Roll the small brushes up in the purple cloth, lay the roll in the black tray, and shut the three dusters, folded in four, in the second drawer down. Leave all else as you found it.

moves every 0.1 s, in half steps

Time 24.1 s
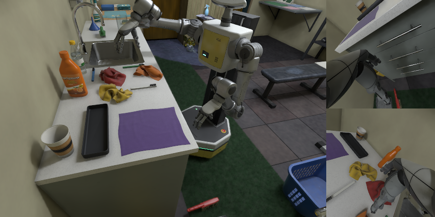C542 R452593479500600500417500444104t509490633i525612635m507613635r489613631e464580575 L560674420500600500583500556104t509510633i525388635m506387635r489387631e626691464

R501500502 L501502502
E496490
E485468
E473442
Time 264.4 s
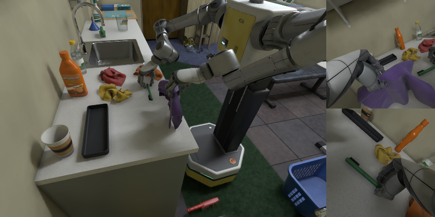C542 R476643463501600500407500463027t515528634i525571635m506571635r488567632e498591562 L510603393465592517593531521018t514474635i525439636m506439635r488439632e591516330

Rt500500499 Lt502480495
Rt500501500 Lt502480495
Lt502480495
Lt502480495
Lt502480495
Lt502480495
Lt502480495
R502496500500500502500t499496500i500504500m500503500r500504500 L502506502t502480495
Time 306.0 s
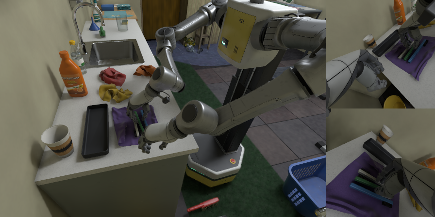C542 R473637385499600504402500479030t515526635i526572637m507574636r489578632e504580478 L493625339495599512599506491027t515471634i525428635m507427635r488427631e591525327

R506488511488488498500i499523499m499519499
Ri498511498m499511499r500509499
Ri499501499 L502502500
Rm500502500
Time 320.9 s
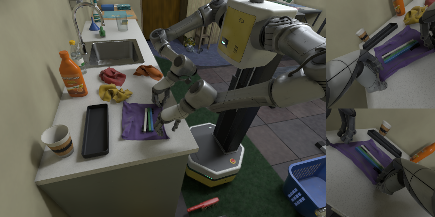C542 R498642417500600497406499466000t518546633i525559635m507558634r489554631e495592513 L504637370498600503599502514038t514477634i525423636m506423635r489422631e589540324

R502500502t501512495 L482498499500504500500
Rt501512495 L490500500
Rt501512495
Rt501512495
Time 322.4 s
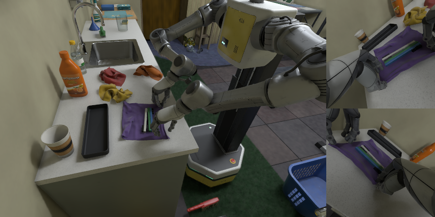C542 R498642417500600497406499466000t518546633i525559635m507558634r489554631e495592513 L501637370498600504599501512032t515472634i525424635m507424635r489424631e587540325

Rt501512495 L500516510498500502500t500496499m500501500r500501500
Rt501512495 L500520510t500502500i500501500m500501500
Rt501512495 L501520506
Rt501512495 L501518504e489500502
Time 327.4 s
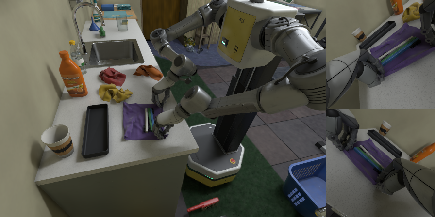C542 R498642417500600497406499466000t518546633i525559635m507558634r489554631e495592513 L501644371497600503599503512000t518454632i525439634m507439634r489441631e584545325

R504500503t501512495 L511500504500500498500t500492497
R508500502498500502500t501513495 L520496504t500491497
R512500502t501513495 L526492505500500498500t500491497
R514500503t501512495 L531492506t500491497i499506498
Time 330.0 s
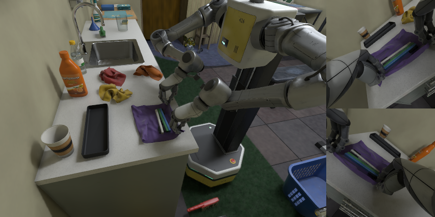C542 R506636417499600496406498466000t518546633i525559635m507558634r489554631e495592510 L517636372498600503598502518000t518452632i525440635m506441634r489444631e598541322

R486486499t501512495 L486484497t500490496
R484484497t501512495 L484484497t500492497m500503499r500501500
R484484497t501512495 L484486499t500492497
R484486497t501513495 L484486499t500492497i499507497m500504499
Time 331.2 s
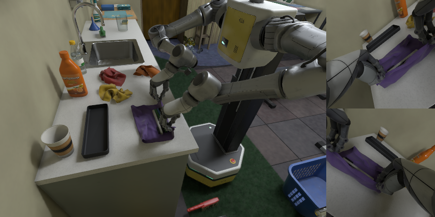C542 R495629414501600497406500466000t518546633i525559635m507558634r489554631e492586510 L507629369499600503598500517000t519450632i524441635m506441635r489446631e593535324

Rt501512495 Lt500490496
R501502504500500500500t501513495 Lt500490496
Rt501512495 Lt500490496
R502500502t501512495 Lt500490496i499509497
Rt501512495 Lt500490496
Rt501513495 Lt500490496
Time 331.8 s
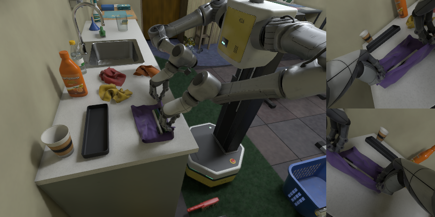C542 R495629414501600497406500466000t518546633i525559635m507558634r489554631e492585510 L507629369499600503598500517000t519450632i525441635m506441635r489446631e593535324

R498504502t501513495 L498504502t500490496e491488502
R492506500t501512495 L494506501t500490496e487490504
R486508499t501512495 L488506500t500490496e485500505
R482510499t501512495 L484510499t500490496
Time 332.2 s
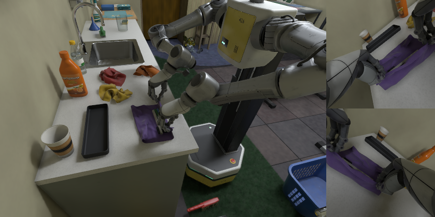C542 R493630413501600497406500466000t518546633i525559635m507558634r489554631e492585510 L505630369499600503598500517000t519450632i525441635m506441635r489446631e591535324

R480510498t501513495 L482510499t500490496
R482510499t501513495 L482510499t500490496
R482512499t501512495 L482512499500502500500t500490496
R484514499t501512495 L484514499t500490496m500505498
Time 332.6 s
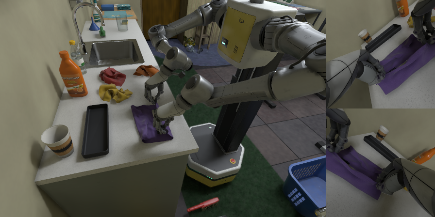C542 R489632412501600497406500466000t518546633i525559635m507558634r489554631e492586510 L501632368500600504599500516000t519450632i525441635m506441635r489446631e588537325

R484516499t501512495 L484516497500500500500t500490496
R484516497t501513495 L486516497t500490496
R484516497t501513495 L486516497t500490496r500501500
R486518499t501512495 L486516499t500490496
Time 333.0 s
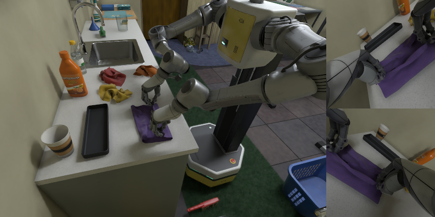C542 R485635411501600497406500466000t518546633i525559635m507558634r489554631e493587510 L497635367500600504599500517000t519451632i525441635m506442635r489446631e585539325

R488520500t501512495 L486518499t500490496
R488518500t501512495 L488520500t500490496
R492516500t501513495 L492516498t500490496
R494512501t501513495 L496512501t500490496
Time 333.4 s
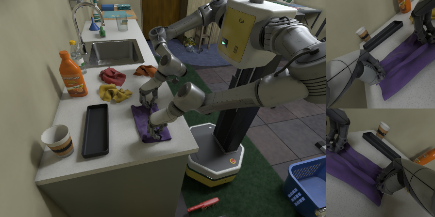C542 R483639411501600497406500466000t518546633i525559635m507558634r489554631e493589510 L495639366500600504599500517000t519451632i525441635m506442635r489447631e582541326

Rt501512495 L498506502t500490496
Rt501512495 Lt500490496
Rt501512495 L502502502t500490496
Rt501513495 Lt500490496
R500502502t501512496 Lt500490496
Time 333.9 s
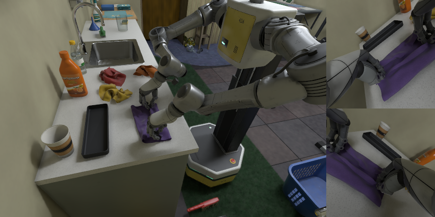C542 R483639411501600497406500466000t518546633i525559635m507558634r489554631e493589510 L494639366499600504599500517000t519451632i525441635m507442635r489447631e582542326

R496502501500500498500t500506498i499495498m499500500r500503500 L498500502t500496498i499504498m500501499r500496501
R494502501t499495500i500503499m500506500r500508500e497488495 L494500501t498508501i500496500m500494500r500492500
Rt498488501i500508500m500510501r500510500 Lt497516502i501491500m500490500r500487500
Rt498486502i500509500m500509501r500508499 Lt497516502i500491500m500490501r500489500
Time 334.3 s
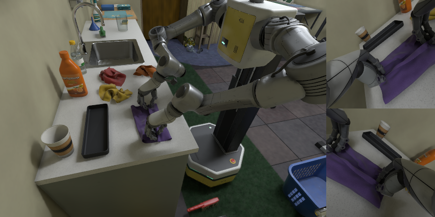C542 R481639410502600497406501466010t517539633i525564635m507565635r489563631e493588510 L493639366500600504599500517010t517461634i525436635m507435635r489436631e581542326

R502500502r500508500 Lr500492500
Rt499496500m500502500
Lt500501500
hold
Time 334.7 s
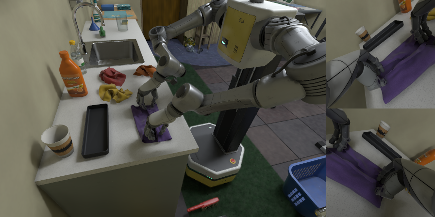C542 R482639410502600497406501466020t516532634i525569635m506569635r489569631e493588510 L493639366499600504599500517020t516468634i525432635m507431635r489431631e581542326

hold
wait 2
R500496502 L500496500
R498488502 L498490500
R496482501500502502500 L494482501498498500500
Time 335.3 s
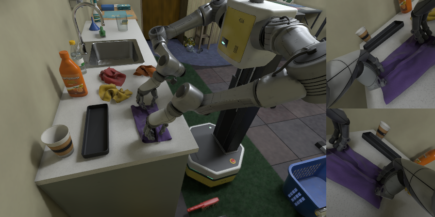C542 R481638410502600497406501466021t516532634i525569635m507569635r489569631e493587510 L493638366499600504599500517020t516468634i525432635m507431635r489431631e581541326

R493480503 L492478500
R487480504 L488480500e488476508
R481484502 L484484499e486480508
R481490502 L482488501e484486507
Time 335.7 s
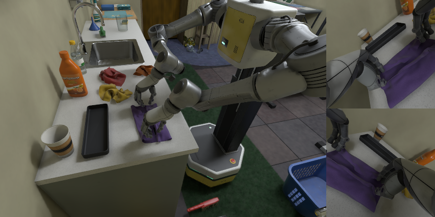C542 R478634410501600497406500467021t516532634i525569635m507569635r489569631e492585510 L490634365500600503598500518020t516468634i525431635m507431635r489431631e580538327

R487494502 L487494502e489490506
R495496503 L494498501e491494504
hold
R502498502
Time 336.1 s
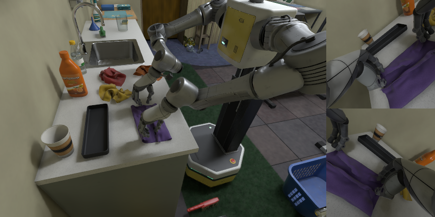C542 R476633410501600497406500467021t516532634i525569635m507569635r489569631e492584510 L488633365500600503598500518020t516468634i525431635m507431635r489431631e578537328

hold
Rt500501500i500499500m500498500r500498500 Lt500498500i500501500m500502500r500501500
R498506502t500502500m500499500 L499504504t500497500m500501500
R494510499498498500500t500507498i500496499m500498499r500499500 L495508505t501492498i499504499m500503499
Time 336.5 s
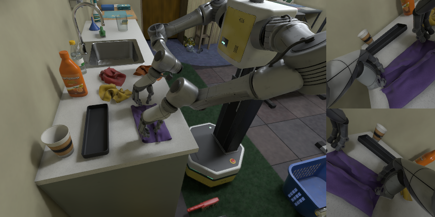C542 R476634410501600497406500467018t516534634i525568635m507567635r489568631e492584510 L488634365500600503598500518017t516465634i525432635m507432635r489432631e578537328

R492516498t500501500i500499500m500499500 L492514509t500499500i499500500m500501500
R488518498t500504499i500498499m500498499 L490518510500502502500t500502500i500500501
R488520498t500508498i499495499m500497499 L488520510t499504501m500499500
R491522496t499498501i500501501m500501501 L490522508
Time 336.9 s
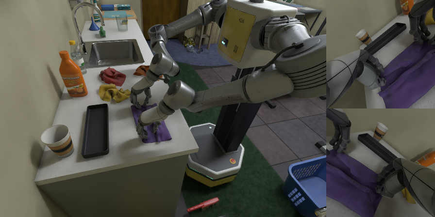C542 R473637409501600497406500466008t517540632i524564634m506565634r489568631e492585510 L485637366499600503599500517017t516466634i525433636m507433635r489432631e575540329

R494524499t499501500i500499500m500500501 L493522507502500500500
R496524501t499494502i501503501m500502501 L495522505
R498518502 L497518506
R500514502 L499514506
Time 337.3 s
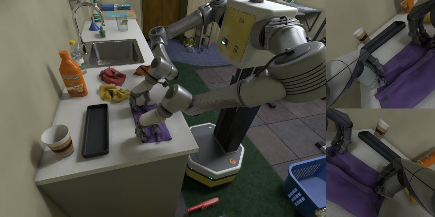C542 R472642409501600496406500466016t516535634i525567635m507567635r489568631e493588509 L484641367499600504599500517017t516466634i525433636m507433635r489432631e573544329

R500508502i500501500
L502504502
hold
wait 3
R502502502 L502502502
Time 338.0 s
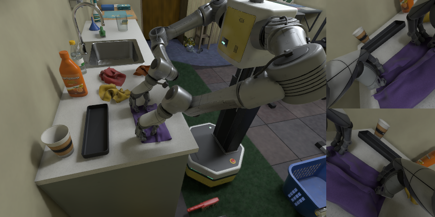C542 R472642409501600496406500466017t516534634i525567635m507567635r489568631e494588509 L484642367499600504599500517017t516466634i525433636m507433635r489432631e573545329

R502506502 L502504502
R502506502 L502504502
R502506502 L502506502
R502508502 L502506502i500500499
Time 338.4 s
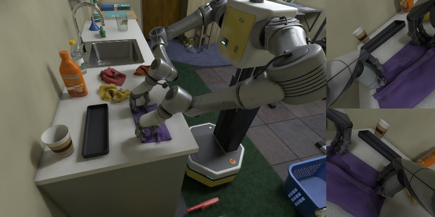C542 R472643408501600496406500466016t516534634i525567635m506567635r489568631e494589509 L484643367499600504599500517017t516466634i525433636m507433635r489432631e573545329

R502508502 L502506502
Rm500501501 Lm500500501
hold
Lm500499501
Rm500502501
Rt500498500i500502501m500504501r500502500 L504506503t500502500i500497501m500496501r500498500
Rt499496500i500504501m500505501 Li500496501m500495501
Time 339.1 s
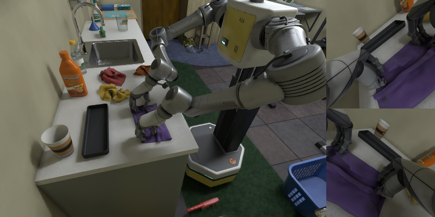C542 R472643408501600496406500466017t516534634i525567635m506567635r489569631e494589509 L484643367499600504599501517018t516467634i525432635m506433635r489431631e573546329

Rm500506502r500502500 Li500496501
Ri500505501 Li500496500m500495501
Rt500497500m500505502r500501500 Lt500501500i500496500m500495501r500499500
R498506502t499495500i500507500m500508501r500503500 L498508502t500503500i500494500m500493501r500497500
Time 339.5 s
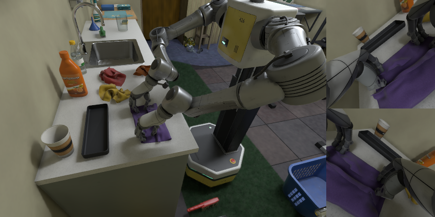C542 R472643408501600496406499466023t515530634i525569636m506569635r489571631e494589509 L484643367499600504599501517023t515468634i525429635m506429635r489430631e573546329

R496506501t500499500i500506500m500507501r500501500 L496506501m500494502r500498500
R496508501t500498500i500509500m500510501r500504500 L496506501t499505500i501493501m500491502r500495500
R496506501i500506500r500502500 L496506501t500502500m500493502r500498500
R494506501t499495500i500509500m501511502r500506500 L496506501t499505500i501492500m500490501r500495500
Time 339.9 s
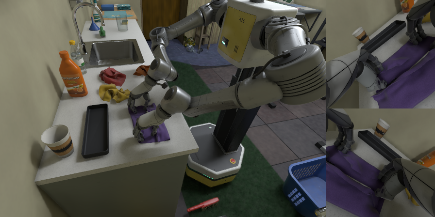C542 R471643408501600496406500466033t515528634i525577635m506576635r489574631e494589509 L483643367499600504599501517032t515472634i525423636m506424635r489425631e572546329

R494508501t499496500i500505500m501507502r500503500 L496506501t500502500i500496500m500493501r500498500
R494508501t499494500i500507500m500510501r500505500 L496506501t499505500i500494500m500491501r500495500
R494506501i500504500 L494506499t500503500r500498500
R494506501t499492500i500507500m500512501r500505500 L494506499t499506500i500494500m500490501r500495500
